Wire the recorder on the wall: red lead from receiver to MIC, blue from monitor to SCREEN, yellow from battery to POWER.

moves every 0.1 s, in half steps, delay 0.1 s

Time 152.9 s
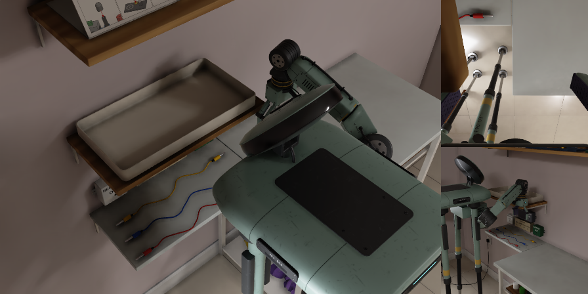C545 R543779560500600500576500565120e603761508

hold
B495500500
B482500500
B465500500
B453500500
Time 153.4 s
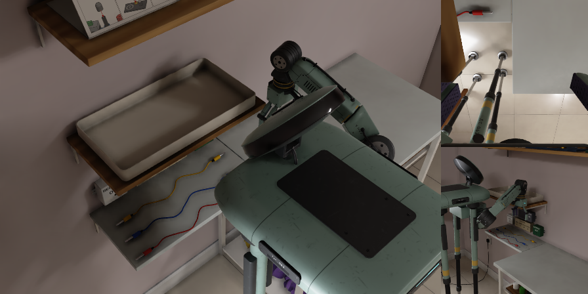C545 R545779557500600500576500566120e604761506

B450500499
B456500499
B469500500
hold
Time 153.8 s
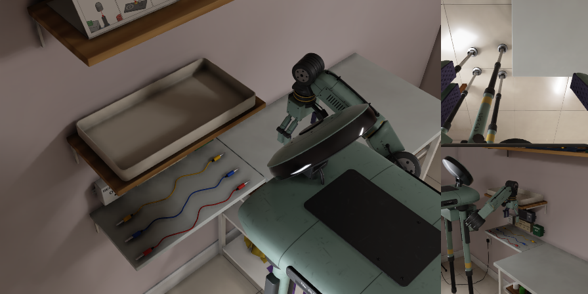C545 R560779541500600500576500565120e619761489

hold
hold
hold
hold
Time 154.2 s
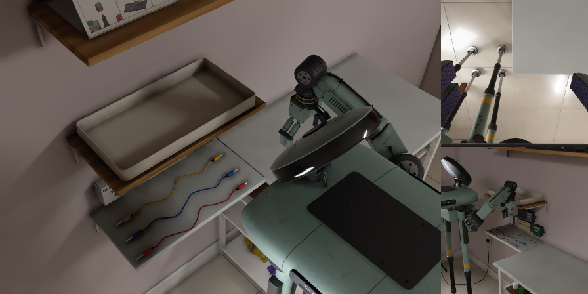C545 R559779542500600500576500566120e619761489

hold
hold
hold
R500502504498500502460
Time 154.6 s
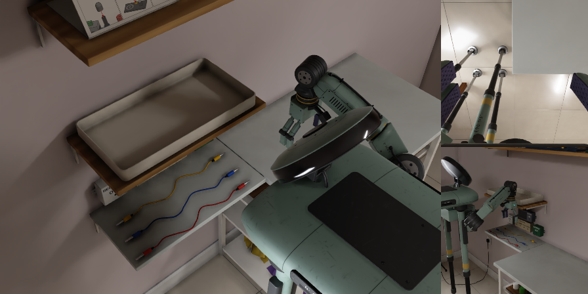C545 R559779541500600500576500565120e619761489

R497518528492500506460e495502516
R495538556485502511460e491502528
R496566572481508521460e496520534
R494590574479514529460e504550540
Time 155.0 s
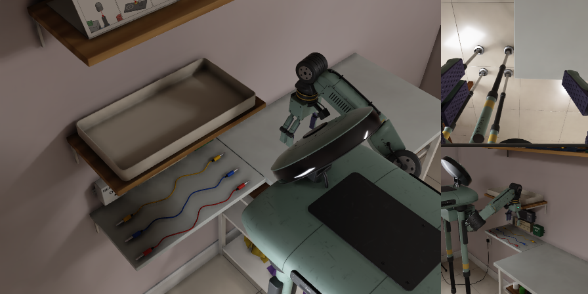C545 R559784549494600493576509564102e618761492

R476610549474518535460e511556529
R451620518468518536460e511560523
R427612482462512534460e511568523
R414598454461504528460e507578528
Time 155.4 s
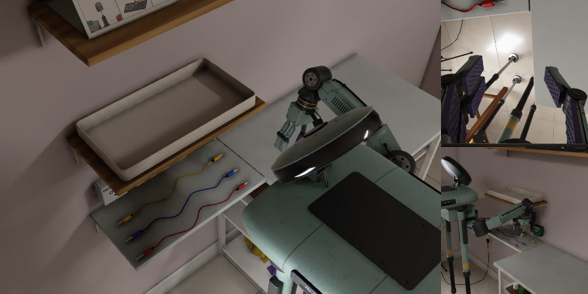C545 R550809556467590471576544548061e620775501

R407584431457496522500e498574536
R408572417457490516500e490566540
R415564402455480512500e482560545
R425556392456472506500e476556549
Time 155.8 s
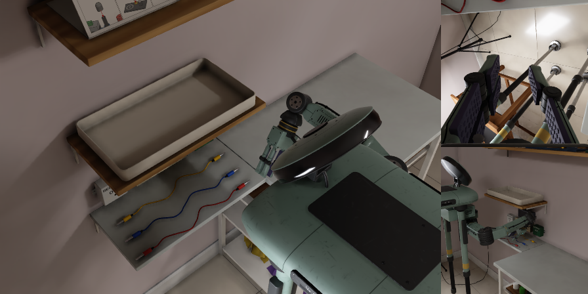C545 R531825539460572443566566536030e618789509

R436550381458464500500e465548556
R444546375462456496500e457546564
R456540374466448494500e442544571
R466538374472442493500e430540577
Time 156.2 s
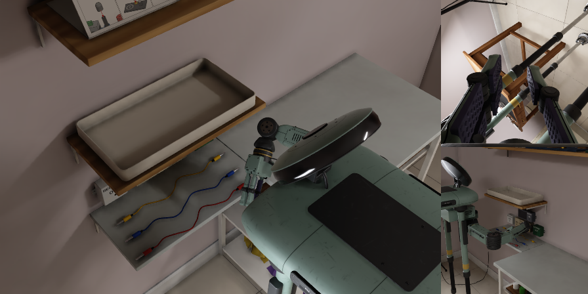C545 R520834517478555419558574534030e612796518

R474536379480436491500e412536584
R478536389490432494500e396532587
R477536407500432498500e376524586
R472538417508432504500
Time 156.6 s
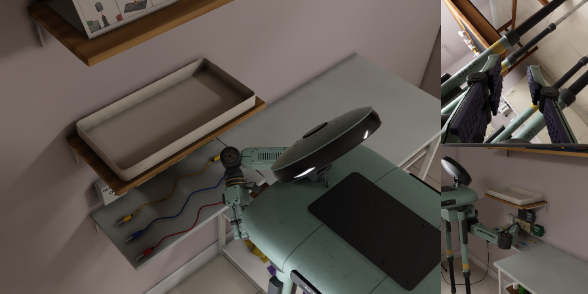C545 R515842493521544413544576549030e595804535

R464538426515434511500
R457534434517438517500
R447528437519438521500
R437522441517440525500
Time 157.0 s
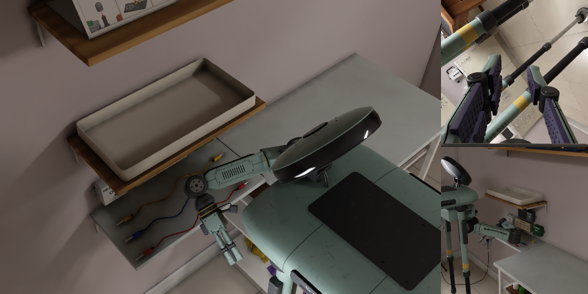C545 R507849478554555436509572569030e563809549

R425508442515442529500e306488502
R415494440510444531500e307480482
R407474437506448532500e320472463
R403462433502450538500e338462450
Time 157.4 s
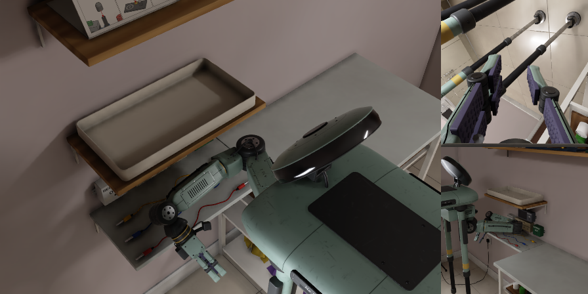C545 R492850466562571467466562570030e522807551

R407460439500454548500
R420468454495460556500
R431482473493470562500
R436492489495478566500
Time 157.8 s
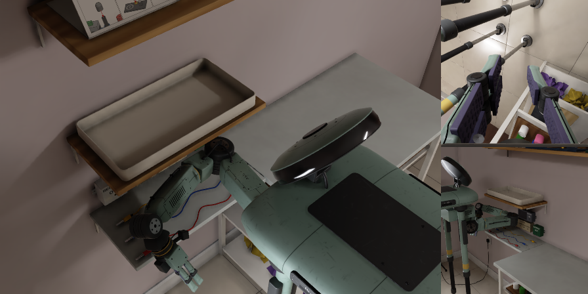C545 R472843454537592484424540551030e495800541

R434494507495486568500
R427490524497496568500e559498529
R415486558499512558500e576504536
R412486588500526546500e588506534
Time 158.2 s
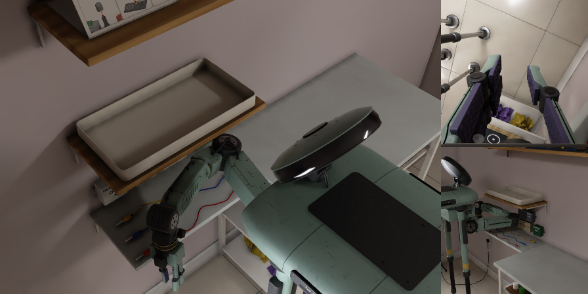C545 R457841458494598483412502547030e505799546

R420494614499540524500
R438502621498546504500
R461512602497542490500
R478510579497532488500
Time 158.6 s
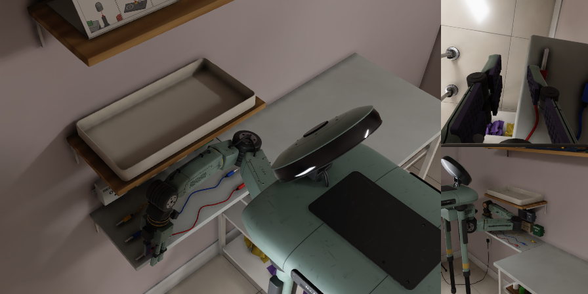C545 R444840479481597486427496568030e517802550

R490506546498520492500
hold
hold
R502500500
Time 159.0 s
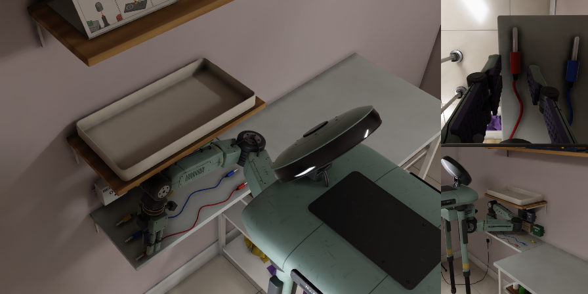C545 R442842487484598486435500576030e520803550

R502502502
R500516502500496500500
R500530502500494500500e506514500
R500532502e506514500
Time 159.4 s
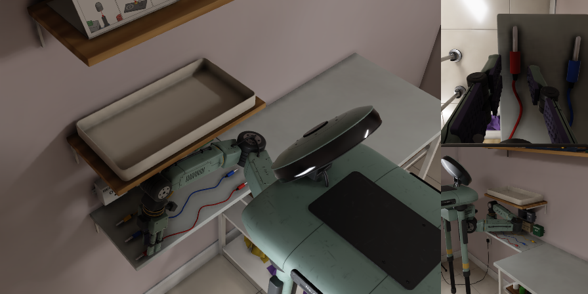C545 R442845487485598486433500575030e521804551

R500522500e504508500
R500512500e502504500
hold
hold
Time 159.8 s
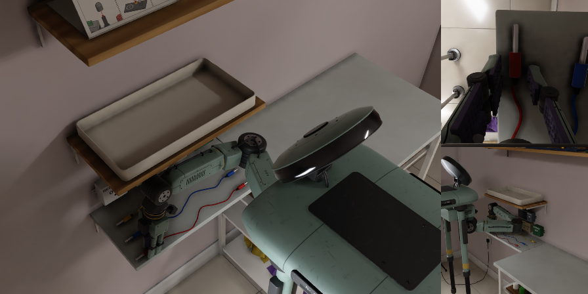C545 R442847487484598486433500574030e521805551

R500506500500500500470
hold
R500508500
hold
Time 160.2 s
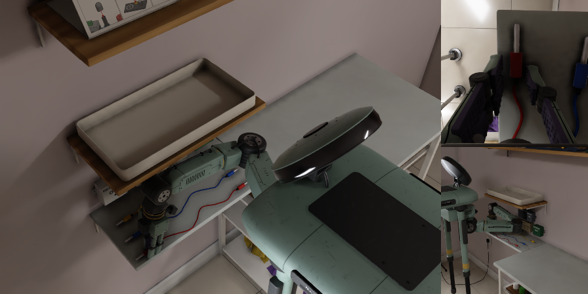C545 R443847487485598486433501574024e521805551

hold
hold
hold
hold
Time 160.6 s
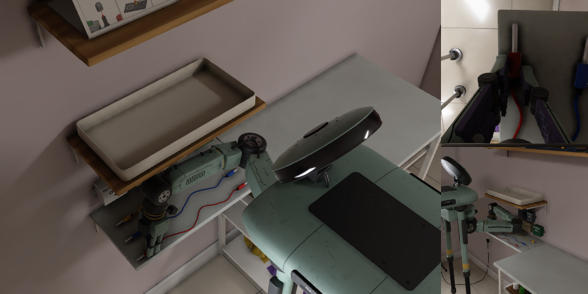C545 R443847487485598486433501574013e521805551

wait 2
R496484508494510500500
R495464516488522499500
R493464522480538497500
R491476528476550495500
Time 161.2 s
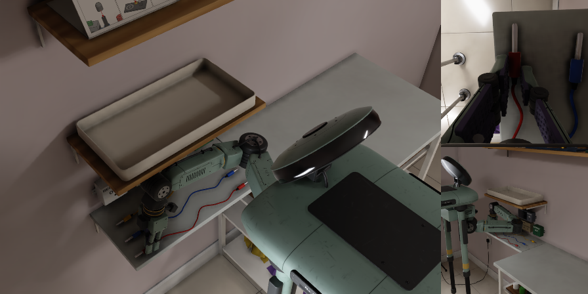C545 R442843489484597482441505581013e524806551

R486484533472556495500e536516504
R486486533472556495500e538516504
R486486531472556497500e538518502
R487486529472558497500
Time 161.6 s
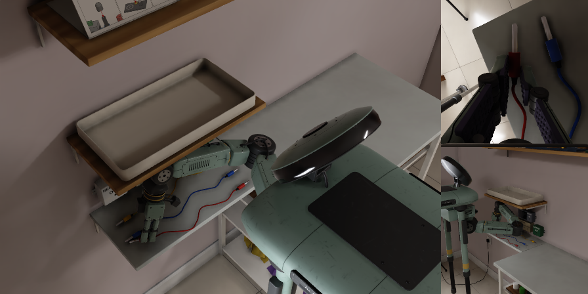C545 R440840495479594472472522594013e529808552

R483486529474558497500
R480486531474558497500
R478486533476556497500
R478484537476558499500e528508499
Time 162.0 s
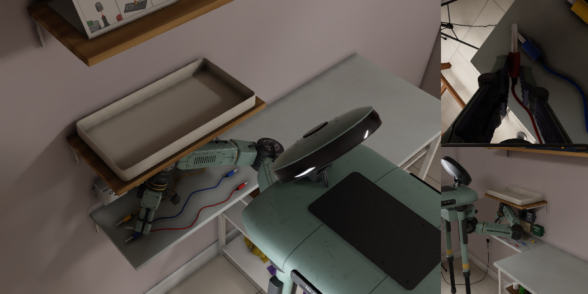C545 R436837501468588465512540591013e536813551

R474482543478560503500e532508500
R472484543480558507500e532512498
R470488541484556509500e528514497
R470492535488550509500
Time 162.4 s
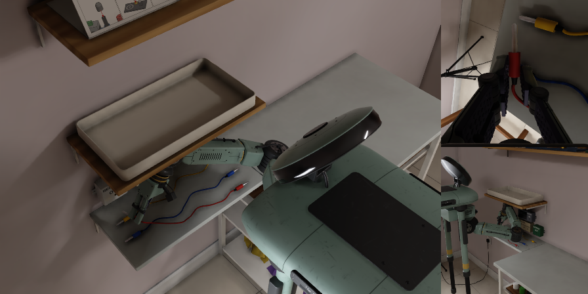C545 R431833509453582468546554570013e542815551

R470494535492534508500
R472496533496518506500
R481498521
hold
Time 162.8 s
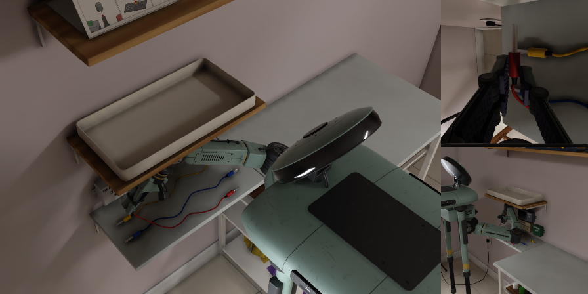C545 R425832516441577476559561553013e543817551

R500500500
hold
R500500502500502500500
R496500508
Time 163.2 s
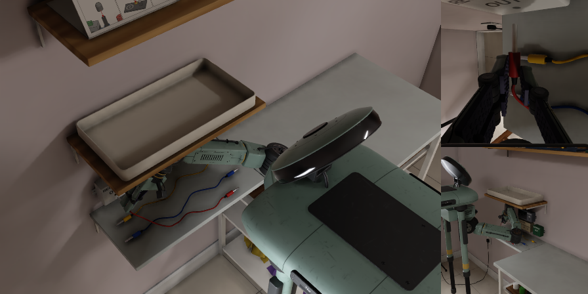C545 R424832517441577476559562552013e543817551

R491500514500502500500
R489500515
R489500515
R487500517502498502500
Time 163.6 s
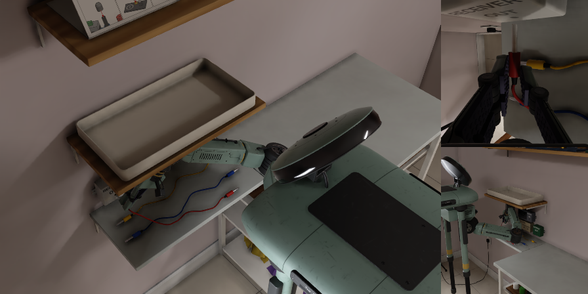C545 R423832520440577477560562551013e542817551

R485500519504498504500e498492502
R485500521e496492502
R487500521504502502500
R485500525
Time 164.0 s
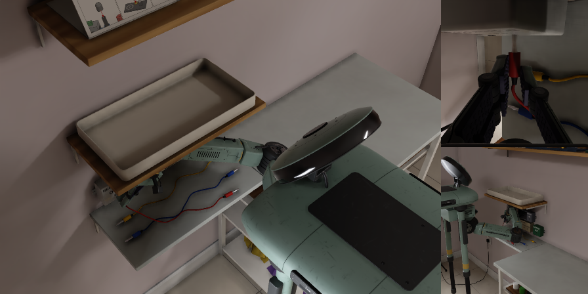C545 R420832523440576477558562553013e540816551

R483502525
R480502531
R480502531502506502500
R485502527
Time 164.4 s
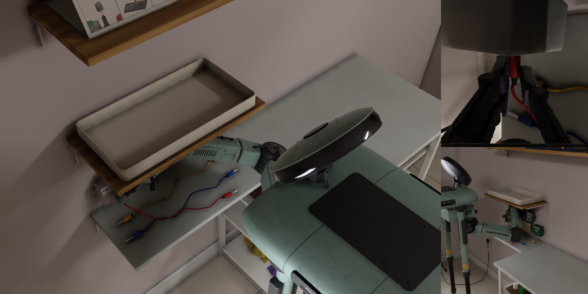C545 R417832526440576477558562554013e539816551

R487502527
R487502527
hold
hold
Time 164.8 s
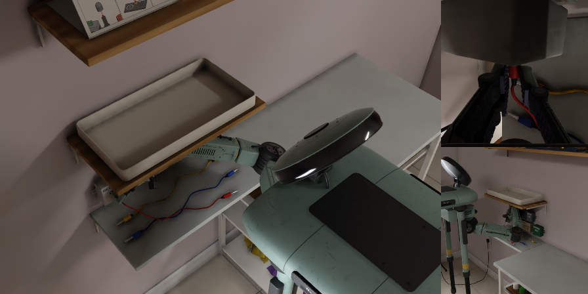C545 R417832526440577476558562553013e538816551

R495500512502504502500
R500500500500500500512
R502500498
R502500498
hold
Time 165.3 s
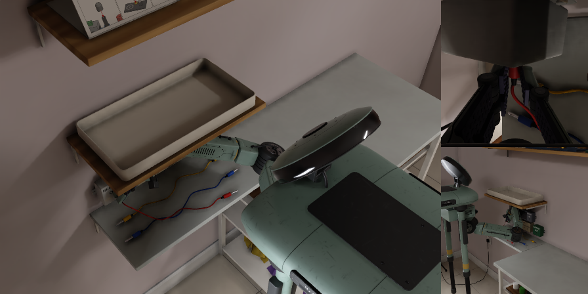C545 R417832527441577475558562553019e538816551

hold
hold
R504498498
R523486489
